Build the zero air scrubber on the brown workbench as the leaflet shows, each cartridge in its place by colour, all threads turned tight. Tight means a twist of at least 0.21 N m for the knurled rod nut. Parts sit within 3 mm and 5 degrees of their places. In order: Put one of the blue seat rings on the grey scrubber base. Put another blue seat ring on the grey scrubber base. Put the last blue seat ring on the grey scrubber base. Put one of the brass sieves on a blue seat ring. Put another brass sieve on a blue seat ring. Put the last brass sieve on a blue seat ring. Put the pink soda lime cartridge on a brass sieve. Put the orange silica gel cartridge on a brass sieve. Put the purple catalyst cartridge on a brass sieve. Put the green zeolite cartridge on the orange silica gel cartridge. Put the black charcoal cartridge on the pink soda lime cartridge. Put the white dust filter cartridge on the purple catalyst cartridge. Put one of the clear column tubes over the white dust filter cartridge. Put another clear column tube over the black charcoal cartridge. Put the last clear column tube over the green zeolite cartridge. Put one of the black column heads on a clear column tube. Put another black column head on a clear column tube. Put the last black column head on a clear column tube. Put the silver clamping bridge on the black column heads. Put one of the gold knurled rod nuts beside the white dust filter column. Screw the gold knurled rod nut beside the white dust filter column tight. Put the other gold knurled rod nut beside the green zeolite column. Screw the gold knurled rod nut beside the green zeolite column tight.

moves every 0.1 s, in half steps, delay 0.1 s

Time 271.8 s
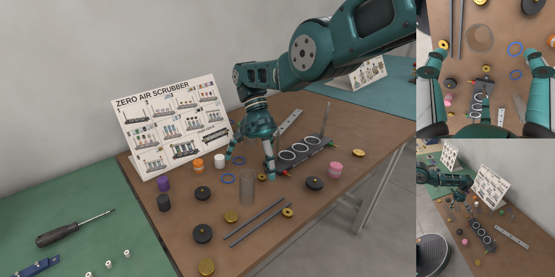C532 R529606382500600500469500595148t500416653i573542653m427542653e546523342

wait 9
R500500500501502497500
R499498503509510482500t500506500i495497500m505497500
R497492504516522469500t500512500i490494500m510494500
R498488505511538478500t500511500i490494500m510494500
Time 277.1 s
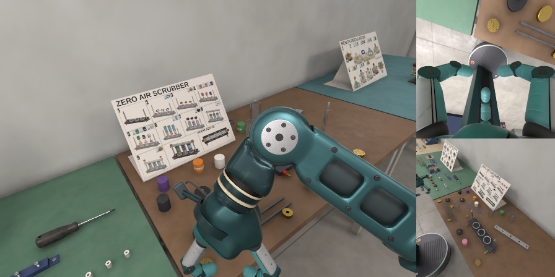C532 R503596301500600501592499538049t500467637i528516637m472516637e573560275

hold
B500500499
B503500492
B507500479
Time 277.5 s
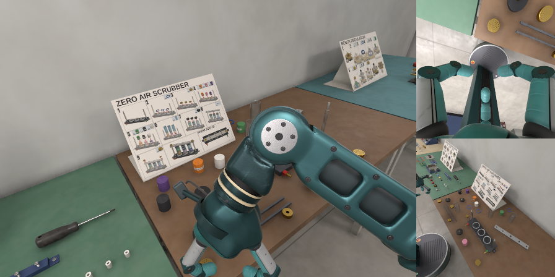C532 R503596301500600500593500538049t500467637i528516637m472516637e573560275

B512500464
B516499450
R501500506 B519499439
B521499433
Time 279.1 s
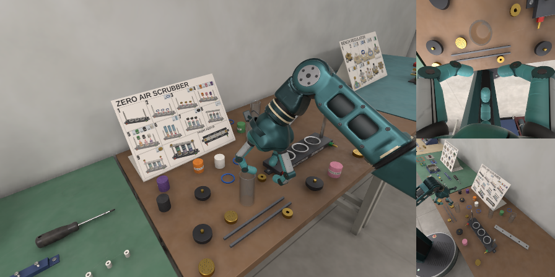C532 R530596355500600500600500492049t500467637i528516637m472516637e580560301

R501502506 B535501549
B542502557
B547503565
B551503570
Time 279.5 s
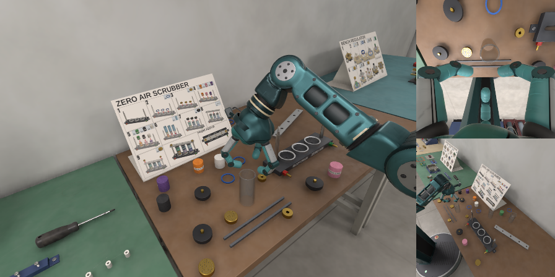C532 R520596364500600500600500508049t500467637i528516637m472516637e579560315

B554504573
R498500501 B556504577
B557504577
B556504575
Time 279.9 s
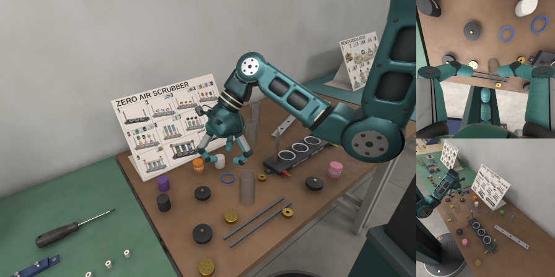C532 R504596373500600500595500531049t500467637i528516637m472516637e573560339

B554504573
B551504569
B546503562
B540502553
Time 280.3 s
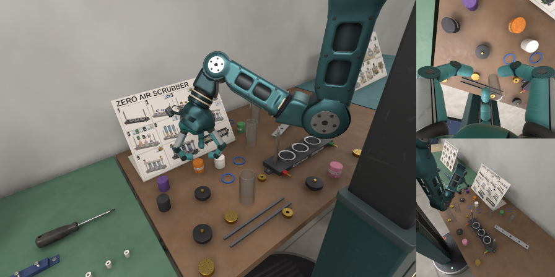C532 R487596378500600500586500551049t500467637i528516637m472516637e561560360

B534502545
B527501536
B519501524
B510501513
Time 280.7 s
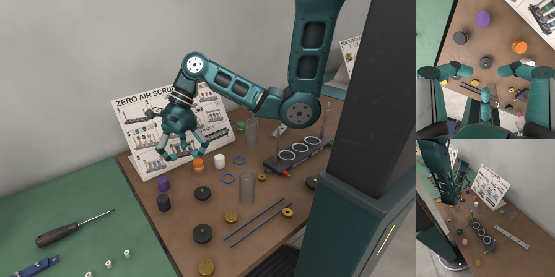C532 R476596380500600500579500561049t500467637i528516637m472516637e551560372

R504498498
R504498498
hold
hold
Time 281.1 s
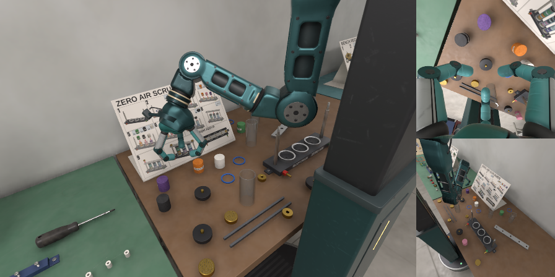C532 R476596380500600500578500563049t500467637i528516637m472516637e549560374

hold
R515496520500510500500 B500500500
R534492541500522500500
R559486566500536500500
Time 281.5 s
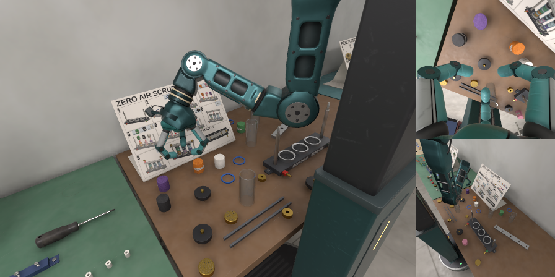C532 R478596383500600500581500558049t500467637i528516637m472516637e550560374

R575482585500548500500
R581480591500556500500
R576482591502558499500
R564486582504552498500
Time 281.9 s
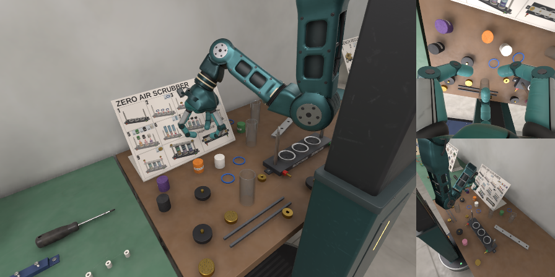C532 R494592401499600499597501525049t500467637i528516637m472516637e558560367

R553488567503544496500
R538492548501532497500
R527494535502524499500
R534492543502528499500
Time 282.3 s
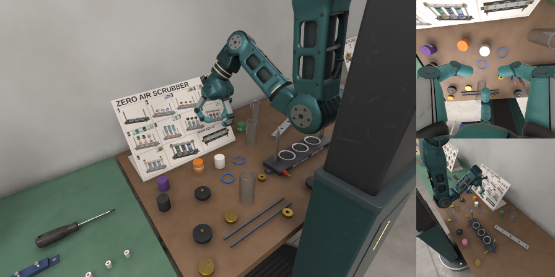C532 R504589414499600499600501495049t500467637i528516637m472516637e556559363

R546488559502538499500
R555488577501546497500
R559490584501548497500
R546492568500536500500
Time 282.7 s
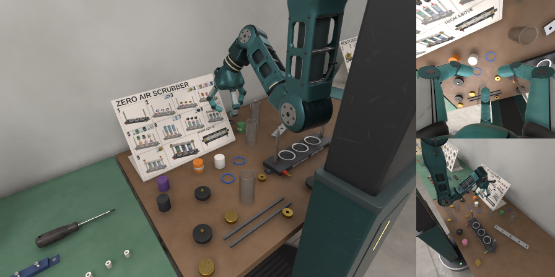C532 R515587428500600500594500465049t500467637i528516637m472516637e551560365

R532494549502524499500
R528494546501520497500
R530496554501520497500
R534498575500522500500
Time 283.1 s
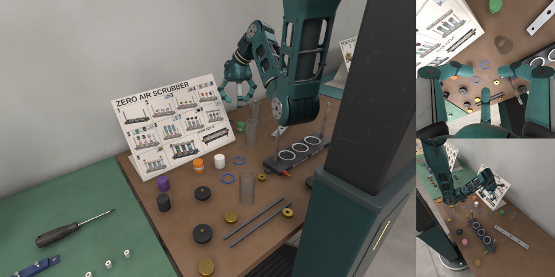C532 R523586440500600500585500448049t500467637i528516637m472516637e548560373

R536500592500524500500
R527500578502518499500
R516502557502510499500
R509504549
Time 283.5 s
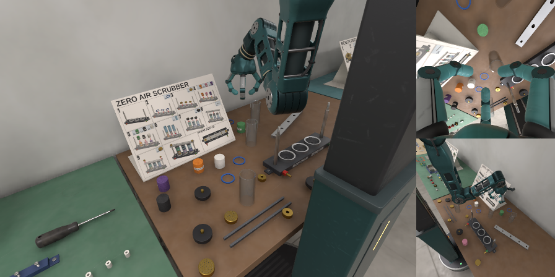C532 R529586457500600499577500436049t500467637i528516637m472516637e547560386

R504508556502502499500
R498516575
R492522590
R490522573500498500500
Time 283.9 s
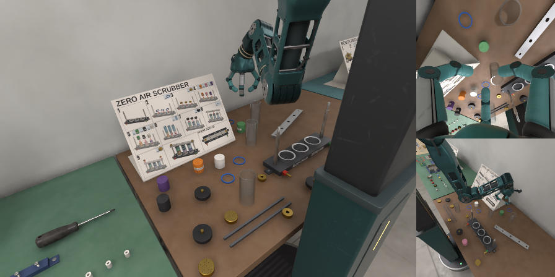C532 R530588471500600500575500434049t500467637i528516637m472516637e547557397

R487518549502496499500
R483522545503496501500
R478528549503496501500
R475542556503500501500
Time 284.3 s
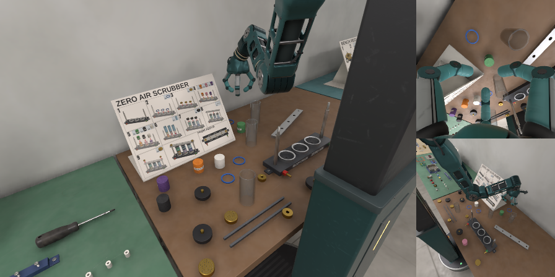C532 R527594484500600499577500436049t500467637i528516637m472516637e545554408

R474550558
R477544543500504500500
R484536526500508500500
R485552519503516501500
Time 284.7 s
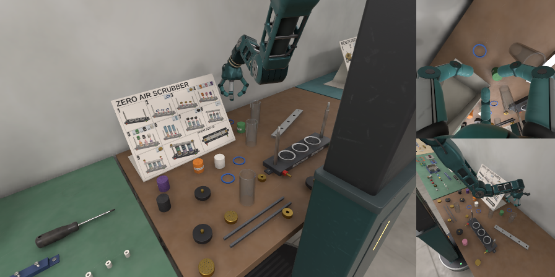C532 R522603494500600499576499435049t500467637i528516637m472516637e543549417

R483572520503526501500
R485590510502538499500
R489592501502546499500
R494560496503530501500
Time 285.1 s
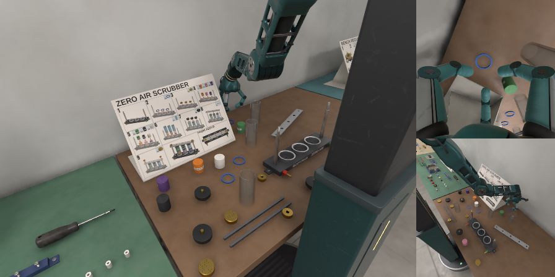C532 R519620497500600499559499419049t500467637i528516637m472516637e540547420

R497520499503510501500
hold
R501498497
hold
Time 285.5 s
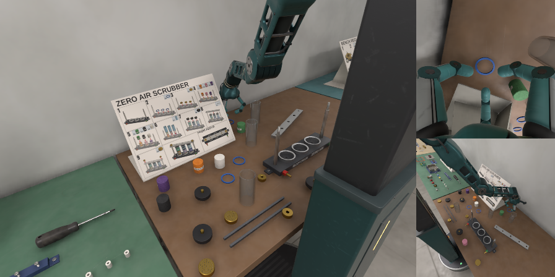C532 R518625497500600500551500414049t500467637i528516637m472516637e539547420

hold
hold
R499510498500498500500
R498518496500496500500
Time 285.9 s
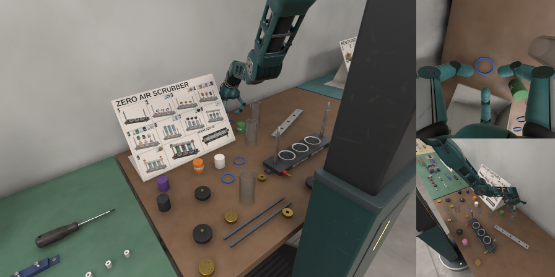C532 R518625497500600500551500414049t500467637i528516637m472516637e539547420

R499520498500494500500
R499518498500494500500
hold
R500502500
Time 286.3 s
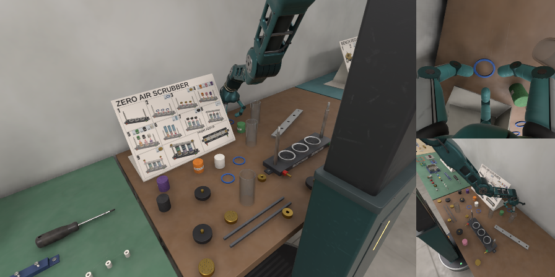C532 R518629496500600500555500416049t500467637i528516637m472516637e539546422

hold
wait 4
R499516503
R497530504
R497534504
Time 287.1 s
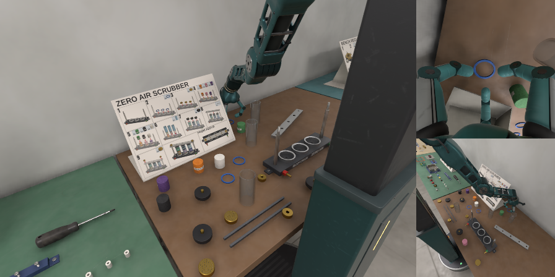C532 R518631496500600500555500416049t500467637i528516637m472516637e539545423

R498530501
R500516500
hold
hold
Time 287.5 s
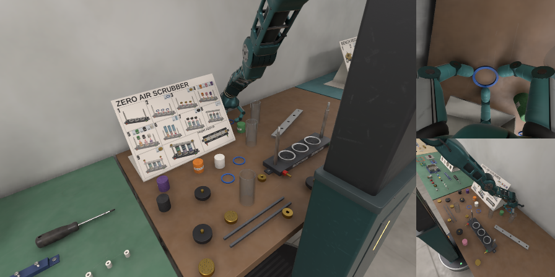C532 R517636497500600500555500416049t500467637i528516637m472516637e537540430

Rt500503500i498499500m502499500
Rt500505500i496497500m504497500
hold
Ri495497500m505497500
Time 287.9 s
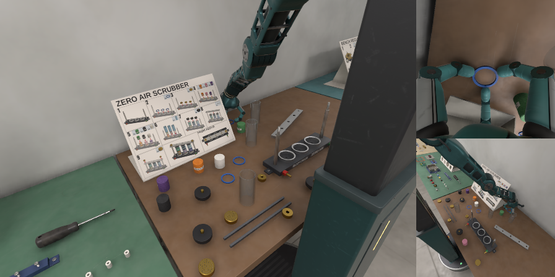C532 R518636497500600500555500416045t500470637i527515637m473515637e537540430

Rt500503498i497499498m503498498
Rt500505498i495497497m505497497
Rt500505498
hold
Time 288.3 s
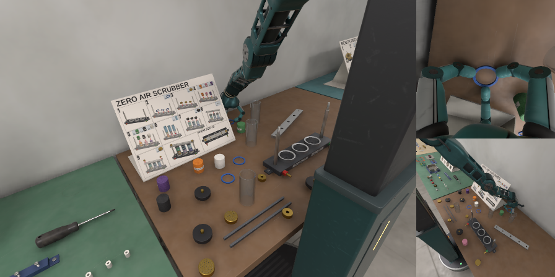C532 R518636497500600500555500416041t500471637i525514637m475515637e537540430

hold
R500492500
R500480500
R500466500
R501452497
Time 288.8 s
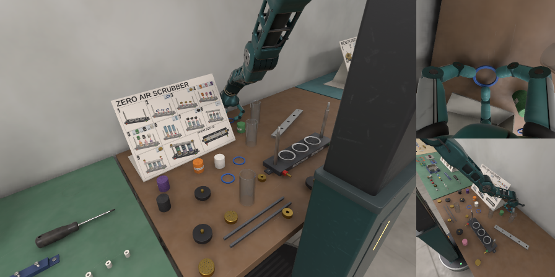C532 R517632497500600500555500416041t500471637i525514637m475515637e538544424

R503426496
R508408494500498500500
R528406479500496500500
R550416461498494501500
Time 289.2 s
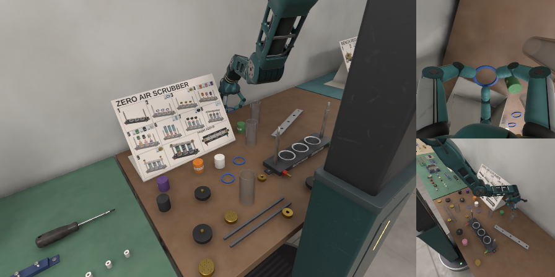C532 R519616496500600501556501417041t500471637i525514637m475515637e540549417

R575430441497490499500
R592444426497488499500
R598454420498490501500
R600460419498492501500
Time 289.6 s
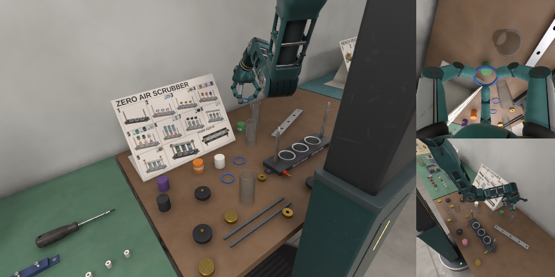C532 R536602482500600501561501421041t500471637i525514637m475515637e547555404

R603462420497494499500
R603462420497496499500
R601462421
R600462419499502498500
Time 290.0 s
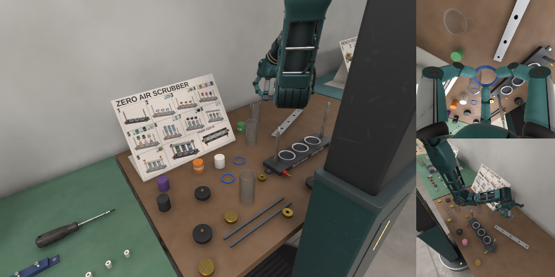C532 R561592462499600501564501423041t500471637i525514637m475515637e553559390

R600462419499506498500
R601464421497508499500
R597476426497514499500
R591492431497518499500
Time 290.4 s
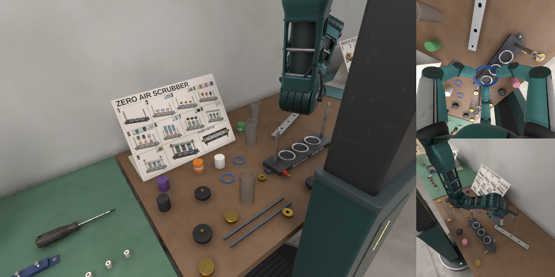C532 R580585446500600501560501420041t500471637i525514637m475515637e555559386

R571522446
R552554462499500498500
R531590477
R515616490
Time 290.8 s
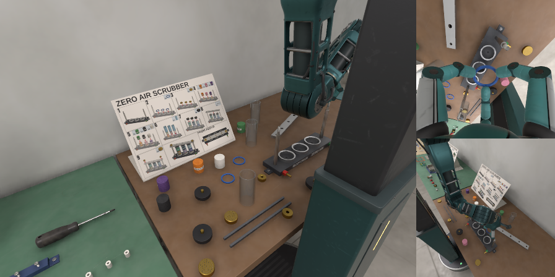C532 R594592435500600501555501416041t500471637i525514637m475515637e557560382

R505624497
R500620500
R500592500
R500560500
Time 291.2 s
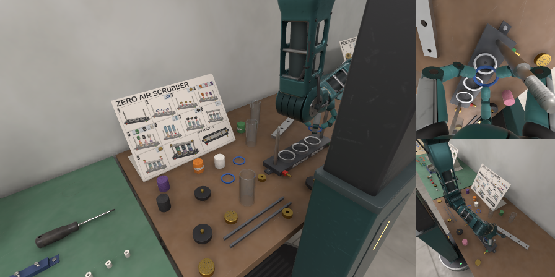C532 R594620434500600500555500417041t500471637i525514637m475515637e553560379

R500530500
hold
hold
hold
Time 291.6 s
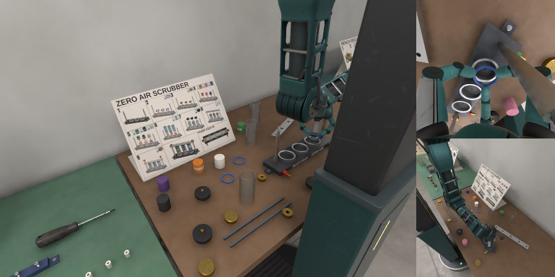C532 R594624434500600500555500417041t500471637i525514637m475515637e553560378

hold
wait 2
R498510501
R498522501
R498522501
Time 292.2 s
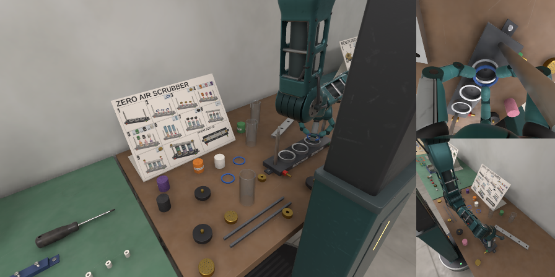C532 R594625434500600500555500417041t500471637i525514637m475515637e552560378

R500518500
R500510500
hold
hold
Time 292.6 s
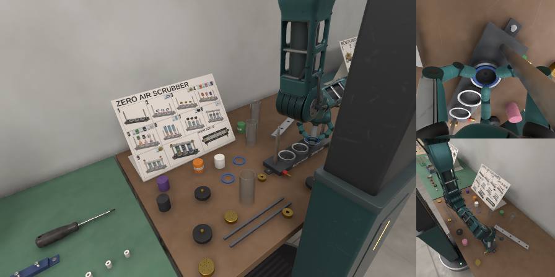C532 R594628434500600500555500417041t500471637i525514637m475515637e553560379

Rt500503498i497498498m503498498
Rt500501499i499499499m501499499
Rt500499500i501500500m499500500
Rt500498500i501501500m499501500
Rt500497500i502501500m498501500
Rt500497501i503502501m497502501
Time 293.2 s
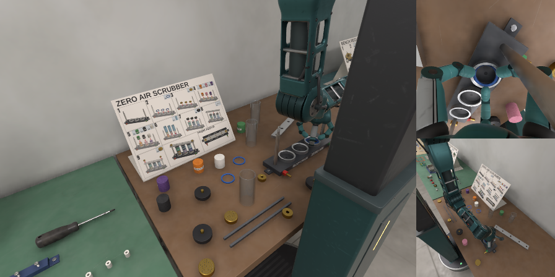C532 R594628434500600500555500417044t500469637i526515637m474515637e553560379

hold
Rt500499500
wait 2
R500488500
R500472500
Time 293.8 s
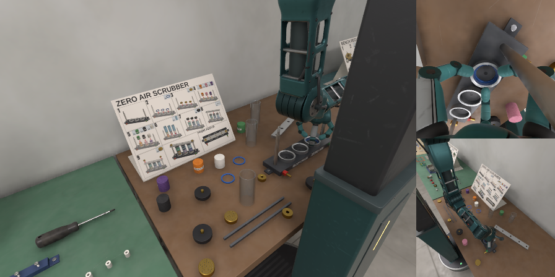C532 R594628434500600500555500417048t500468637i528516637m472516637e553560379

R500454500
R498440501
R493420499
R482406500498498501500
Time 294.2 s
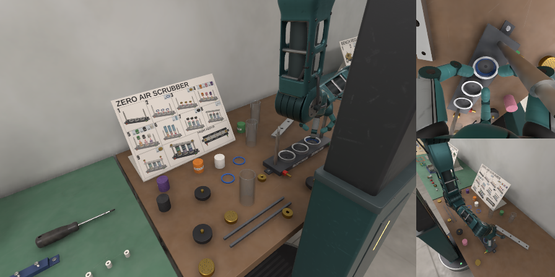C532 R594619434500600501555500416049t500468637i528516637m471516637e552560378

R453410500498492501500
R420422501498486501500
R392440499498478501500
R376456499501472502500
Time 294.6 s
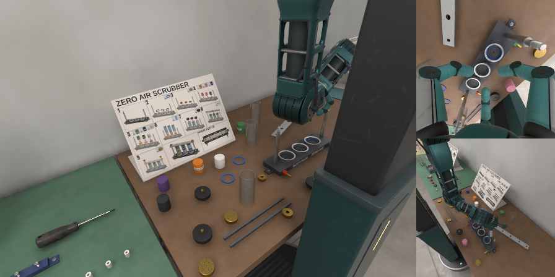C532 R584600434501600500560500420049t500468637i528516637m471516637e549560376

R367472499501466502500
R365484500499462503500
R366500501499458503500
R366516501499458503500
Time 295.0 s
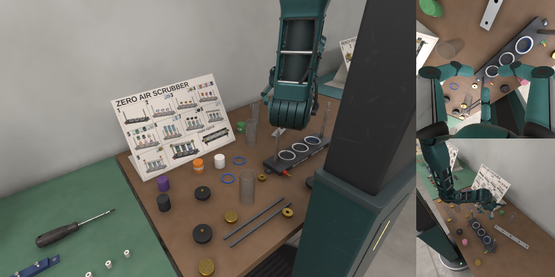C532 R556592434501600500577499437049t500467637i528516637m471516637e545560367

R366530501501460502500
R368540500502462504500
R376546499500468504500
R386546500499474503500
